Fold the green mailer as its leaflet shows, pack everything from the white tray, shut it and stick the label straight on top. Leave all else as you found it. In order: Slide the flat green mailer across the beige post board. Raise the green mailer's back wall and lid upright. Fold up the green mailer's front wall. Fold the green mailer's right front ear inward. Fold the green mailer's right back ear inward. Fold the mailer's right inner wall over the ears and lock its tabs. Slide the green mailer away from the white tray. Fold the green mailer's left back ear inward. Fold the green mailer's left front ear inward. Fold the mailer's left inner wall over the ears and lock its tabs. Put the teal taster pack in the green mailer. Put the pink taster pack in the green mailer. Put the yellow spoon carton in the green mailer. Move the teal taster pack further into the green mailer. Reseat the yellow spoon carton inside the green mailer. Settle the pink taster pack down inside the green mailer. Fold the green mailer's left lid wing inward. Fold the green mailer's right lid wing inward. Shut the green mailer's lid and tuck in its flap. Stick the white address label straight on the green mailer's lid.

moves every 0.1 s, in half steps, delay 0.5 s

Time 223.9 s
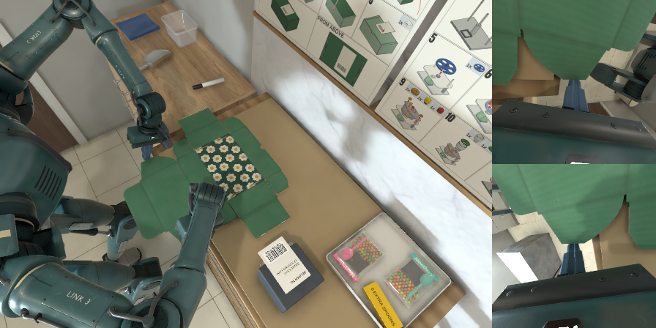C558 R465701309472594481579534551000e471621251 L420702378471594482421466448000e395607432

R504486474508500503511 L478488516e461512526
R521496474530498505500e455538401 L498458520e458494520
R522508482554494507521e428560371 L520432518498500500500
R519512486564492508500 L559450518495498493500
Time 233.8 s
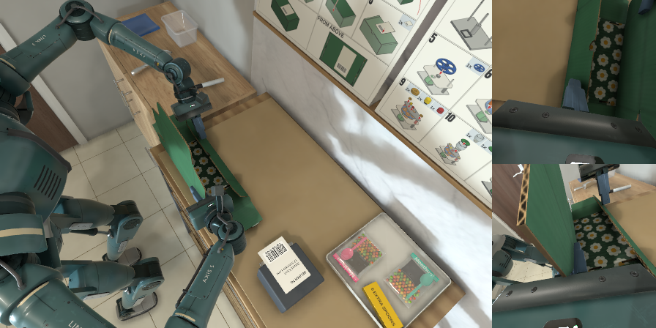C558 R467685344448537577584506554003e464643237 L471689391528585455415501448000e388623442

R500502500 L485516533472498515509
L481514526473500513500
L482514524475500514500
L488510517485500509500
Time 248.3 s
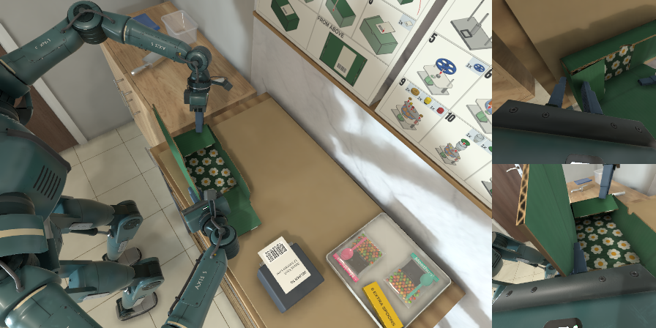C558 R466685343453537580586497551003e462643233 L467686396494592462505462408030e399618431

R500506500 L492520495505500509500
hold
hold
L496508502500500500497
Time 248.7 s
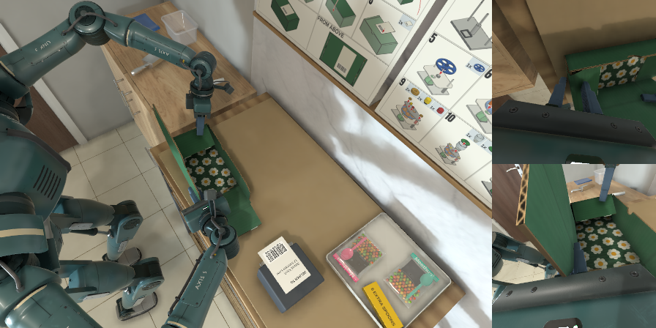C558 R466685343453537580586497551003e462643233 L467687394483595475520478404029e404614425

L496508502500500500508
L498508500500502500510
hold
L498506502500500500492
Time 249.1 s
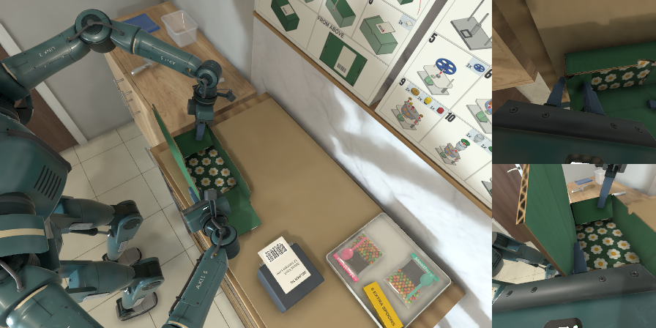C558 R466685343453537580585497552003e462643233 L466690393477595478521483404033e408617420

L498504502500500500500
hold
L496504500500498504500
L492508497499490514500
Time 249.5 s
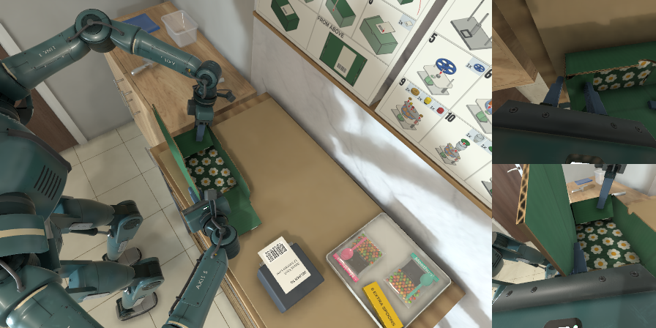C558 R466685343453537580585497552003e462643233 L466690393477595478521483404042e408617420

L486512495500482524496
L483514492499478528500
L481514490501478528497
L479510492505482529500
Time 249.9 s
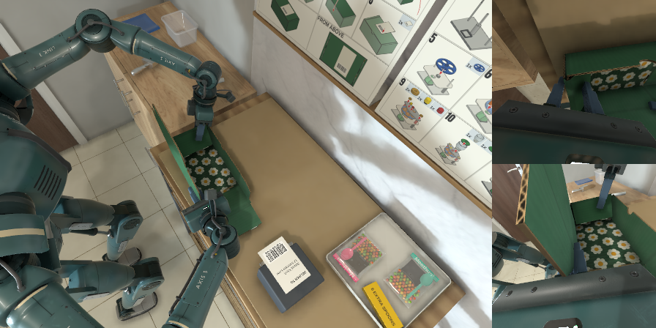C558 R466685343453537580585497552003e462643233 L465690393477595478522483404033e408617421

L475506492509484529497
L471498493515488530500
L467494493519490530500
L467490493519492530500
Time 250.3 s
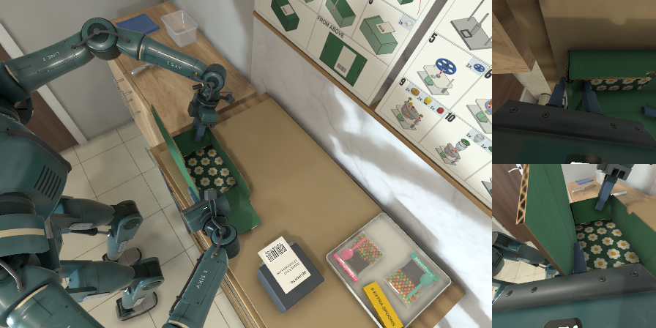C558 R466685343452537580585497553003e462643234 L463691392465590474537488408028e410620417

L468490495517494528500
L478494498510498517500
hold
L494500501504502504495
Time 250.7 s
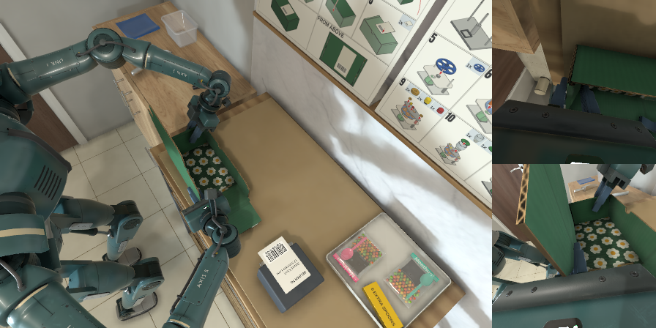C558 R465685343450537579584498554003e462643234 L458691391450584477548505412026e414624413

hold
hold
L494502499
hold
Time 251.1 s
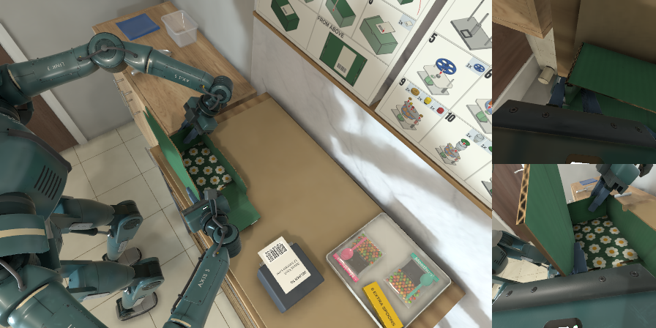C558 R465685343449535578583498556003e463643234 L454690390440578481551519416029e415624409

hold
L468502495505496507504e491476513
L447502489509488509490e477460532
L455500492
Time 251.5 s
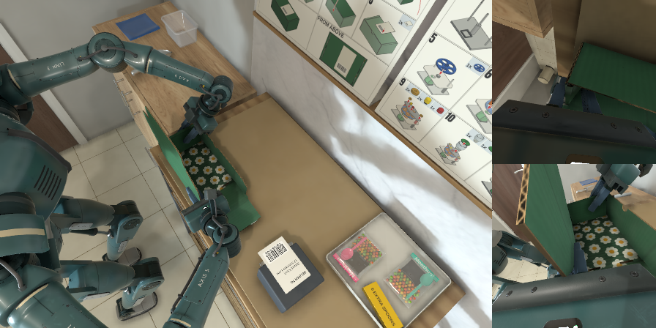C558 R465685343449535578583498556003e463644234 L454690390440578481551519416028e415624409

L476502498507502509490
L490504499505506507490
L492504499504506504490
L492504495496506498490
L495502493489506493490
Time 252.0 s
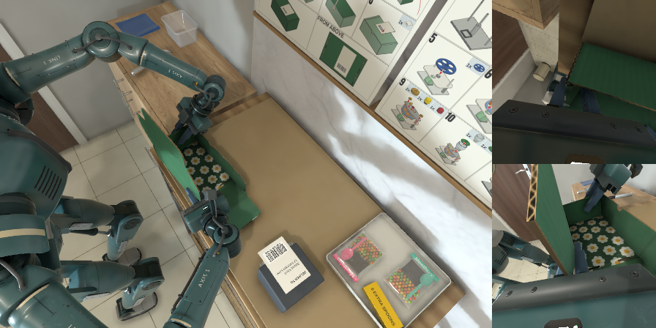C558 R464684343448535578583498556005e463644234 L448689389442578476558519421027e412620414

L499502490483504488490
L501498488481504488492
L497498488487506493493
L495498489494506499494
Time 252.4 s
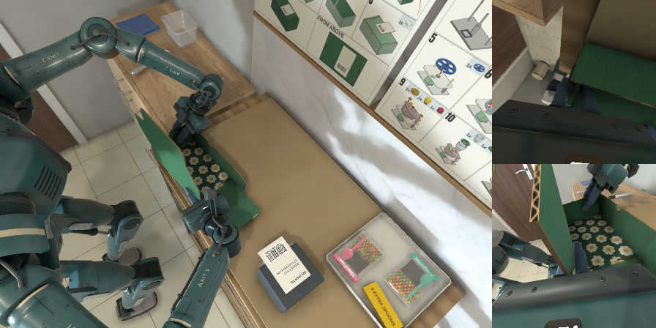C558 R464685343448535578583498556006e463644234 L447689389442578475558518421021e411619416

L493500489498506504494
L493500491500506504494
hold
L493500491500510504510
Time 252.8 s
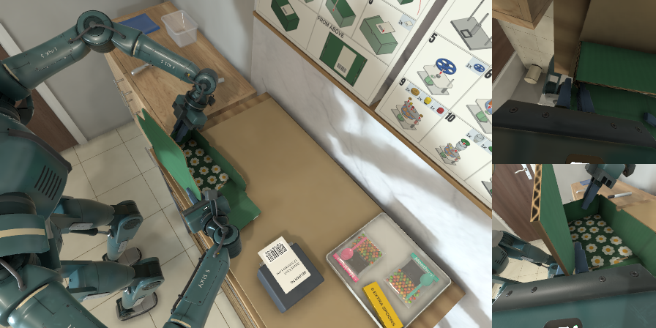C558 R465685342448535578583498556006e463644234 L448689389450580467559504420012e407618422

L499500494501512506506
L506502503507512509500
L509502511509510511500
L511502511509508509500
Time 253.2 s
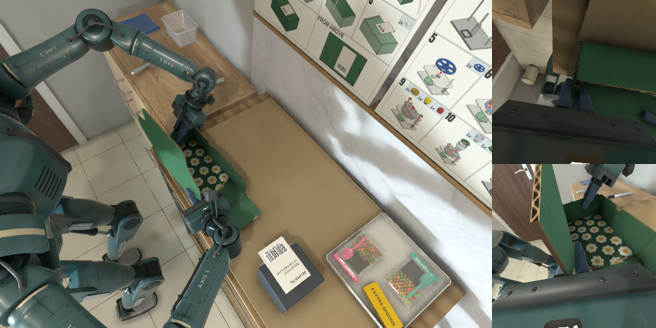C558 R465685342448535578583498556006e463644234 L448689388452580464561501421010e406618423

L509502511509506507500
L505502511508504505500
L503502508
hold
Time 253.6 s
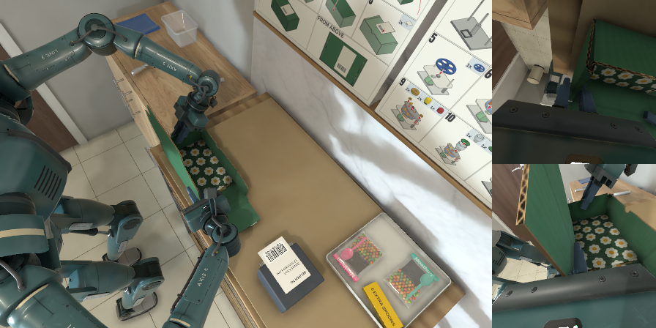C558 R465685343450537578584498555003e463643234 L449689388447579469556505417017e409619420

hold
hold
L493504507513500507497
L491504507523502514483
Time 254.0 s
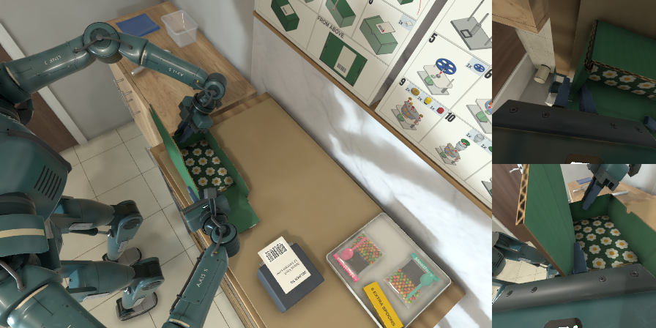C558 R465685343451537579585498553003e463643234 L451689389443578474553511416017e412621415

hold
L493504507506502503500
L495504506494502495500
L498504504487502491500
L498504502483502488500
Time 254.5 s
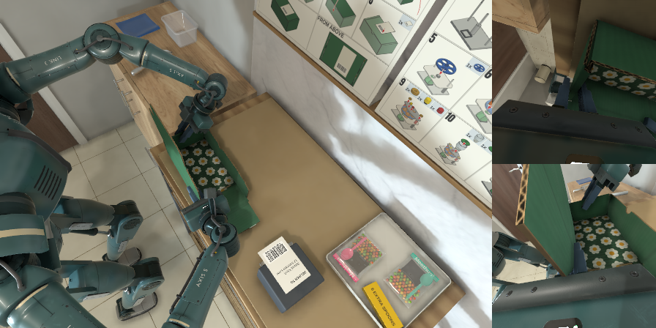C558 R465685344451537579585498553003e463643234 L451689389442578477553514416016e413621413

L500504500483502490500
L500502500490502495500
hold
L498502502
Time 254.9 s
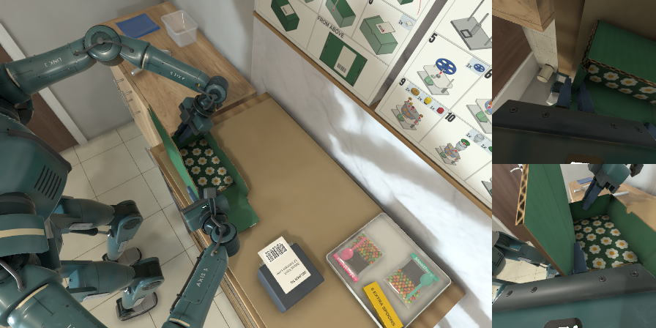C558 R465685344451537579584498554003e463643234 L451689389441578478552516416012e413621413

hold
L498504502502502502504
L496508504504502502500
L496514504508502505500
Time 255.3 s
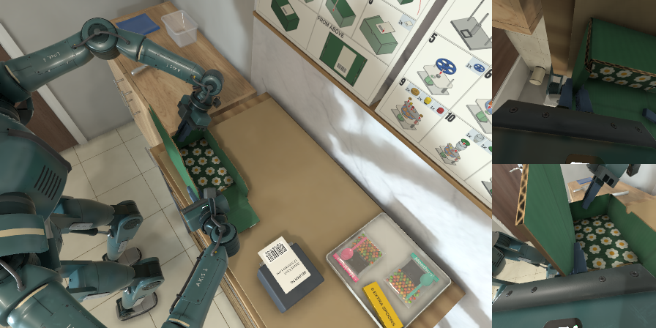C558 R465685344451537579585498553003e463643234 L451689388448579468554501416008e410621418

L496522504509502507500
L496532504
L496540504
L496546504506502503504
L495548506
L493548505506504503510
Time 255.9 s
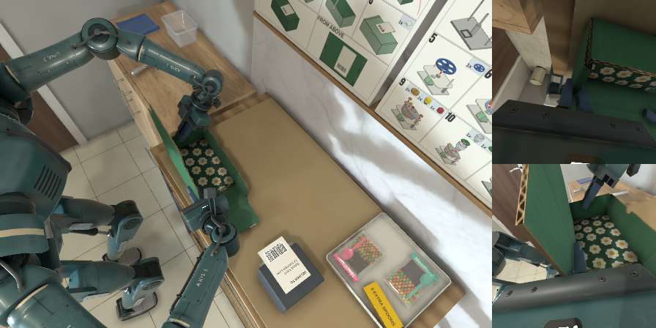C558 R465685344451537579585498553003e463643234 L451689388447579469553502416008e410621418

L494550503506504505503
L500528500
L500528500
L498536504
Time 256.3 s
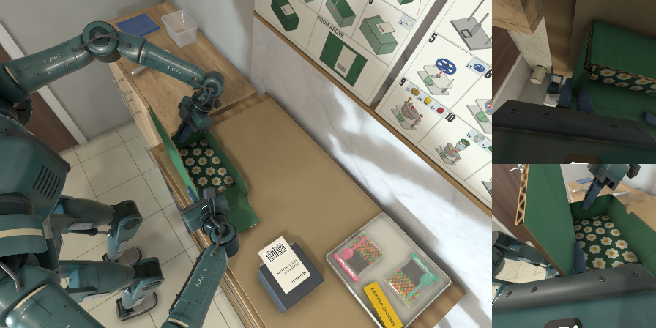C558 R465685343451537579585497553003e463643234 L451690388446579469554504416010e411623417

L496538504
L494540503
hold
L492536501
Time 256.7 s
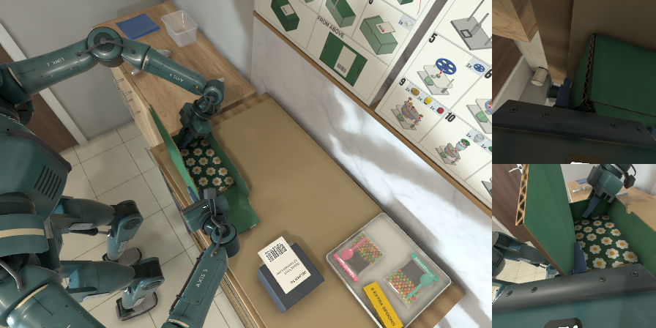C558 R465685343452537579585498553003e463643234 L451697388446579472553506415015e412626416

hold
hold
hold
hold
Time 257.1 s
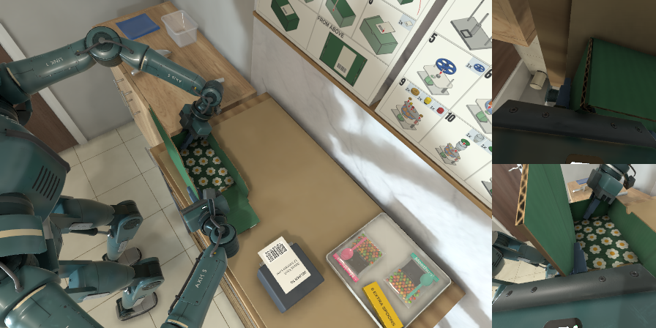C558 R465685343452537579585497553003e463643234 L451699389449582473553505416014e412625417

hold
L490512501492502517506
L490492501e505510490
L492486501489502513500e503502494
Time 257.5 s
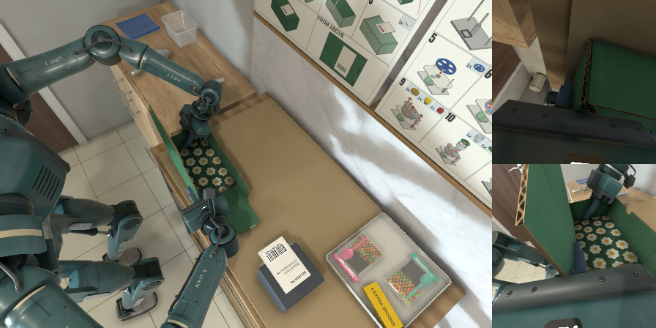C558 R465685343452537579585497553003e463643234 L452699389451583474553505416014e411625417

L496486498487500505500e498500504
L498490498488500501500
L500496500492500501490
hold
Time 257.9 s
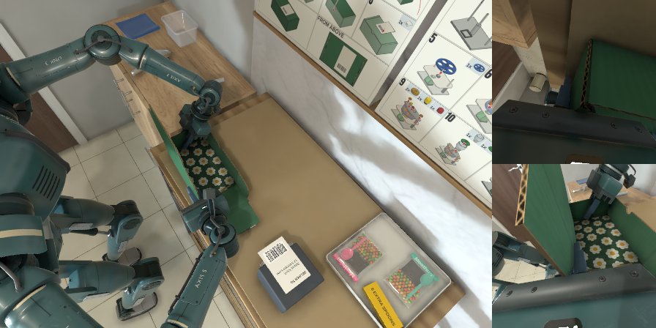C558 R465685343452537579585497553003e463643234 L451699389450583474553505416014e411625417

L500502500
R504506496498502500510 L497502506500500500489
hold
L499502506
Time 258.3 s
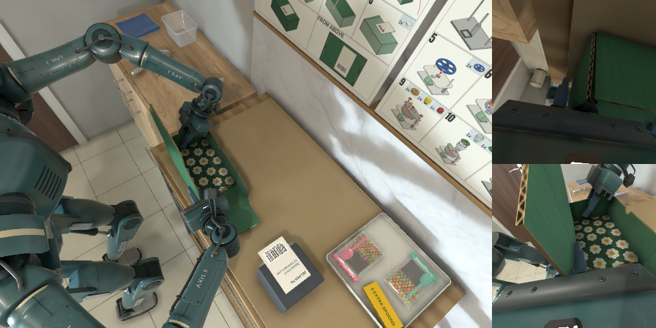C558 R465685343451537579585498553003e462643234 L451696389448579469553501415020e411624418

hold
R502502500500500498505
hold
L498504504
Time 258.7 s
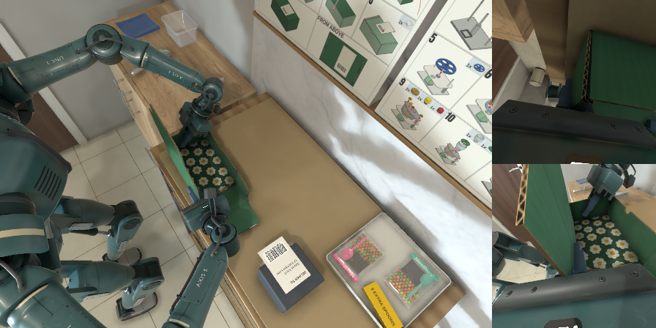C558 R465685344451537579585498553003e463643234 L451696388448579467553499415009e411625418

R498502504 L490504517
R493504507500502500500 L479504534502502500500
R487508513 L464504557
R484510517500502500500 L453504576500502500500
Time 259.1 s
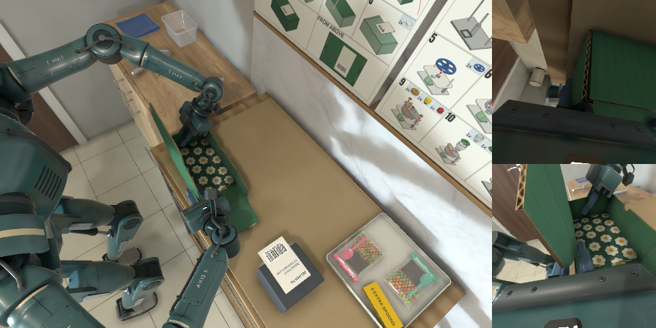C558 R466685343452538579585498553018e462643234 L451696389448579467553499415009e411625418

R484512521 L447504587500502500500e448500563
R482512518500502500500 L445502587502502500500
R485508515 L453502574502502500500
R489502511500502500500 L464502557
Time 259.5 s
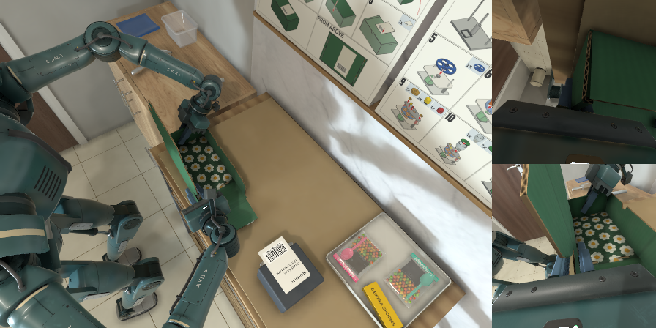C558 R465686344453538580585497552018e463643234 L449696392448579467552500415009e409624421

R493500507 L478502538502502500500
R495500506 L488500521
L493500509
hold
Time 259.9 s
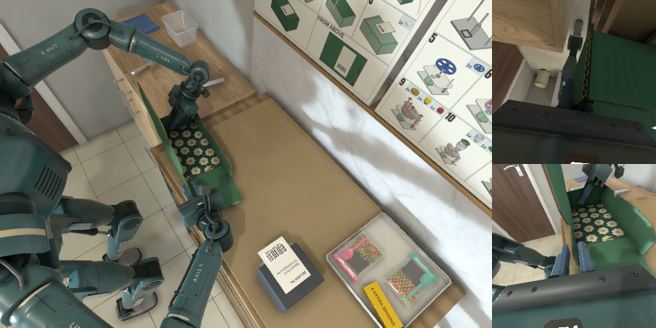C558 R462688348454538580586498551018e463645236 L438696409447579468551499414009e398623433

hold
hold
R490504495507500507491
R481508492517500512482
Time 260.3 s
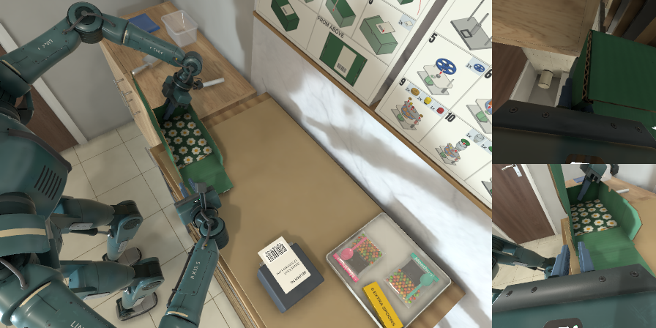C558 R460688349454538581586498550018e464645236 L433696418447579469551499414009e393622438

R477510490519500514500
R476508494517500514500
R476506516511500509500
R476502538e514512525
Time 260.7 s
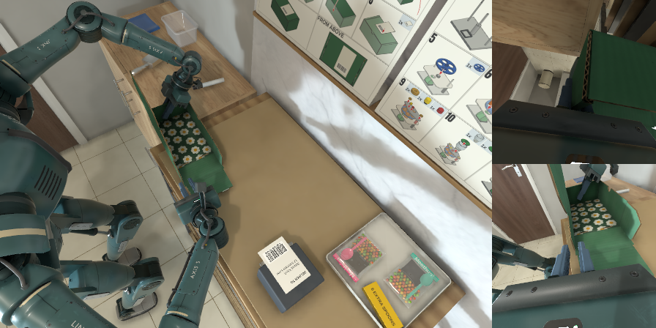C558 R460688349454537581586498550018e464645236 L432696418447579469551500414009e393622438

R477500546
R482500542
R503500532
R522500522500500500513
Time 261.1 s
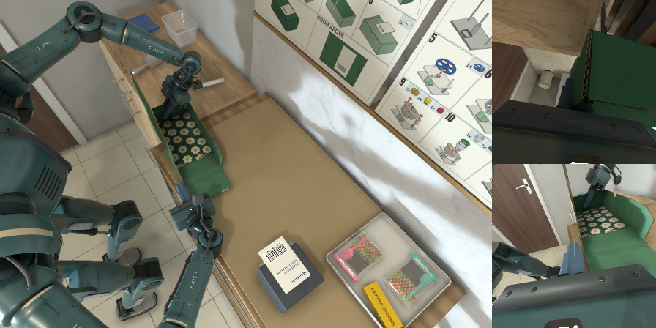C558 R455690348451522584587500550000e461651234 L432696418447579469551500414009e393622438

R524500518
R516500518500500500531
R506500521
R498500524500502500525
